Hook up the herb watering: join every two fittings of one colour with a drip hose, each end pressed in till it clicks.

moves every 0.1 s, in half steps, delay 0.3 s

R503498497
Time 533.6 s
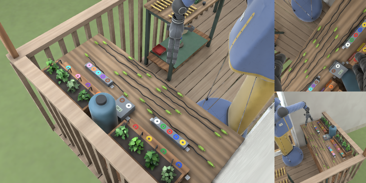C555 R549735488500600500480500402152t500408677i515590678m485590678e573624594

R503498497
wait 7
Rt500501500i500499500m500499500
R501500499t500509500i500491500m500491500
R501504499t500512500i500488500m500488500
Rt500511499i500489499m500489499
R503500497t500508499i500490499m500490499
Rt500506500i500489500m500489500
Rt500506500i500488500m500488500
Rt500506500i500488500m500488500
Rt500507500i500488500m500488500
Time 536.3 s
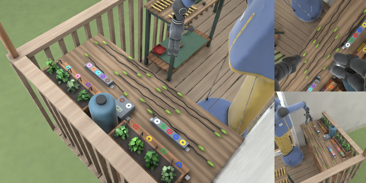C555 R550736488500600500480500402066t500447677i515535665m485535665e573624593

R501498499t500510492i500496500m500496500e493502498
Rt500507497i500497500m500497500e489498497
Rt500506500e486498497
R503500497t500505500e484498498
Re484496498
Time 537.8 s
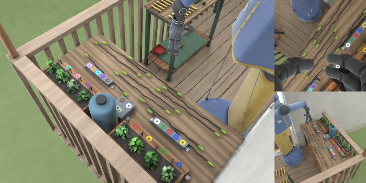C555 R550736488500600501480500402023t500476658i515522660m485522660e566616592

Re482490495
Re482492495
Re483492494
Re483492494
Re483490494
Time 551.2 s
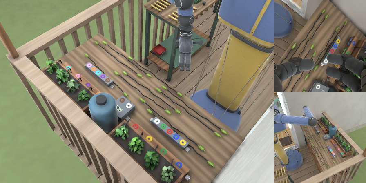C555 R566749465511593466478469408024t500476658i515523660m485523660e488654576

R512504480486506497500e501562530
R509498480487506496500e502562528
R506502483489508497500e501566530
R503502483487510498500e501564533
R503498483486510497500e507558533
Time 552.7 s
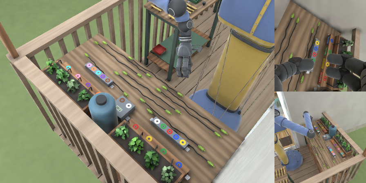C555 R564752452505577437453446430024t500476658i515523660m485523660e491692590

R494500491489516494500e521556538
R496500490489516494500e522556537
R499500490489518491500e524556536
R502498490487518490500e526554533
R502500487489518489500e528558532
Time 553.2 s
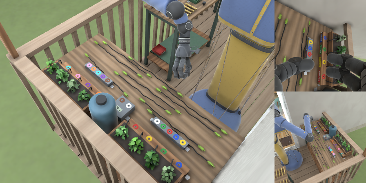C555 R561753450499571430442442442024t500476658i515523660m485523660e495706596

R502500487489520489500e529560530
R502500490489520489500e529558530
R502502490490520487500e528558532
R500502492489520486500e536558532
R497502494489522486500e536556534
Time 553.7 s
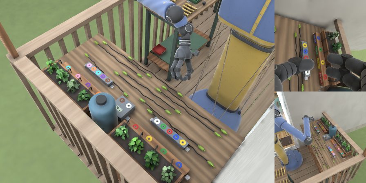C555 R559753447494564424427445459024t500476658i515523660m485523660e501719600

R494504497490522487500e536554534
R492504500492522486500e538552533
R490504501492522486500e540552536
R489506503490522487500e542550537
R486504503490524487500e546552533
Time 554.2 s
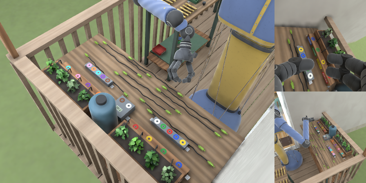C555 R557755445487559420414453479024t500476658i515523660m485523660e508733604

R482500501490526487500e546554530
R477496500490526487500e548552526
R475492497489528486500e551556523
R469484497487528487500e555558519
R460480497486532486500e561562516
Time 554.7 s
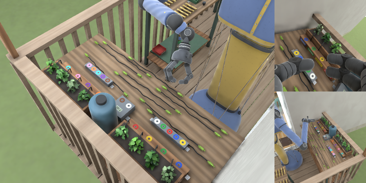C555 R551757446476555420406466505024t500476658i515523660m485523660e520748610

R453474495485534487500e563564511
R445472498483538486500e572566508
R441472505485540484500e576568501
R438474513486540483500e576566498
R436480520487538484500e572560497
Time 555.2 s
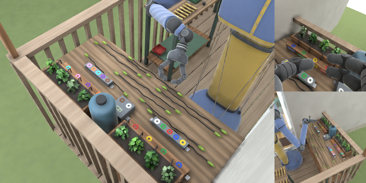C555 R538753445460550423408482536024t500476658i515523660m485523660e534763611

R435488527489538483500e566550500
R439494534490538481500e557538501
R443500542492536480500e544526505
R446510547495536480500e530514510
R448516553495536480500e522508514
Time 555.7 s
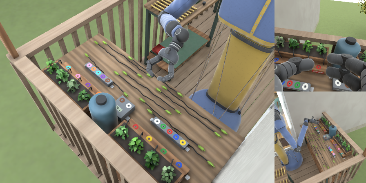C555 R520752452444551435425502566024t500476658i515523660m485523660e558782607

R457526556496534479500e521508519
R460528562497532480500e517504520
R469538563499532479500e525508517
R474538565499532479500e521504522
R478542566499530479500
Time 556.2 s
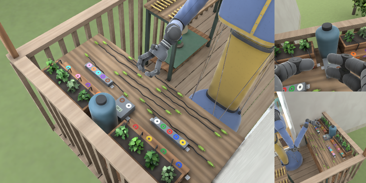C555 R507761467439562450450519585024t500476658i515523660m485523660e577792604

R486548566500528477500
R493550565502526479500e542512509
R499550562502524479500e541510510
R502550562502524479500e542510509
R506548561502524479500e545508506
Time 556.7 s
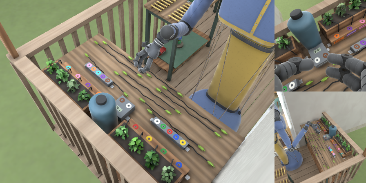C555 R502773483442573464476527593024t500476658i515523660m485523660e588796604

R509546558500522480500e545508506
R512544555502520482500
R515544553502518482500
R518540550502518482500
R521538547500516483500
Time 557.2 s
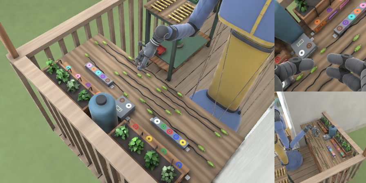C555 R503789502452584476503529596024t500476658i515523660m485523660e603799605

R519534543502514484500
R519532540503514486500e527502507
R518528536502512487500e521500513
R518524533500510489500e527502505
R518520527502510490500e527502499
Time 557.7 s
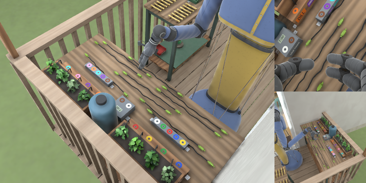C555 R507800514463591482521527594024t500476658i515523660m485523660e614801605

R515518524500510492500e523502500
R515516521500508492500e521502499
R514512517502506493500
R511506514501504496500
R508504511500504497500
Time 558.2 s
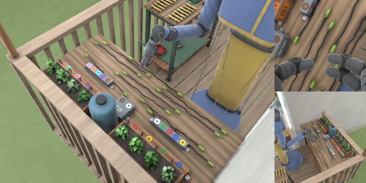C555 R511806521469594484531525592024t500476658i515523660m485523660e619801606

R507502507
hold
hold
hold
hold
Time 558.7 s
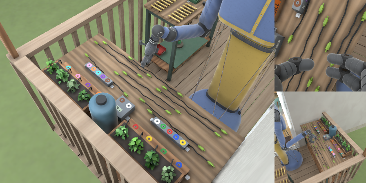C555 R513809525472595486535524591024t500476658i515523660m485523660e623801606

hold
R504494499
hold
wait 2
R507508504503500500500
R513524510506502497500
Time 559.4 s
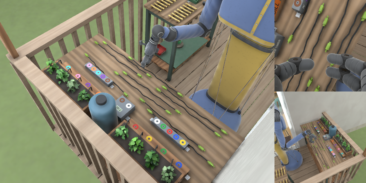C555 R513809524472595486535524591024t500476658i515523660m485523660e622801606

R517544517507510490500
R521556519507518482500
R520554517502526479500
R515546516497536480500
R514538512496538484500
R511534511495532489500
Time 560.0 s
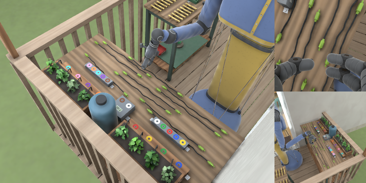C555 R517820528480598493545515588024t500476658i515523660m485523660e622801610

R510528510496522493500
R510520507497512497500
R506508503
hold
R501496501
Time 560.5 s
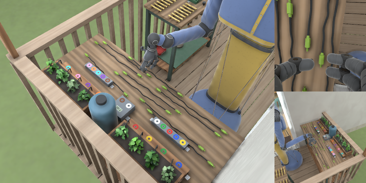C555 R519830531490599493569512572024t500476658i515523660m485523660e628802606

hold
hold
hold
R501510496503500494500
R502526493506498489500
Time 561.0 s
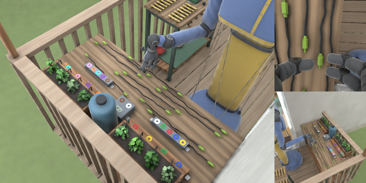C555 R520831532490599492569512571024t500476658i515523660m485523660e628802606

R499538490507498485500
R499542490507498485500
R500532494506500489500
R503520497
R504514501
R504514501
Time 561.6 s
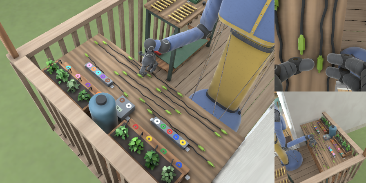C555 R519840530501600498569501572024t500476658i515523660m485523660e622802601

R503510500
R501506499
hold
Ri500499501
hold
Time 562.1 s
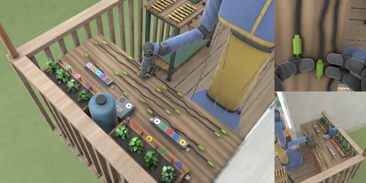C555 R520844530502600498569500572024t500476658i515523659m485523660e623802601

hold
Rm500499500
Ri500498501
Rt500505500i500495501m500495500
Ri500500501
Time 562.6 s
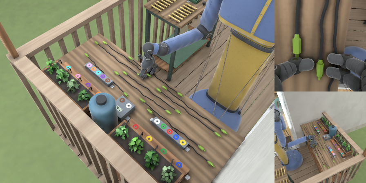C555 R519844530503600499569499572025t500476658i515523659m485523660e622802601

Rm500495500
R503504497t500503500i500501500m500495500
Rm500495500
Rt500503500m500499500
Rt500503500i500501501
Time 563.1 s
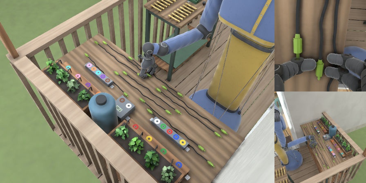C555 R520844530503600499569499572019t500481658i515523660m485520660e622802601

Rt500503500
Rt500503500
Rt500505496i500495499m500493497
Rt500513491i500487495m500485493
Rt500519486i500481492m500479489
